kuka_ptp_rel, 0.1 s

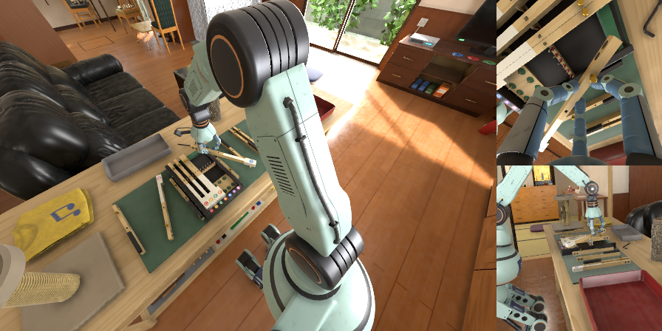R joints 6 22 100 4 45 53, 489 -44 123, 6 2 -100, 47 -88 1, 24, tips 0 -9 147, 21 14 147, -22 14 146. Torso joints 195. Base. Camera 28 159 673, 41 -40 -82, -70 -71 0

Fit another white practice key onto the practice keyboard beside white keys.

PTP_REL {A1 -2.00, A2 0.98, A3 -1.36, A4 -1.13, A5 -0.03, A6 11.63}
GRIP(10.0)
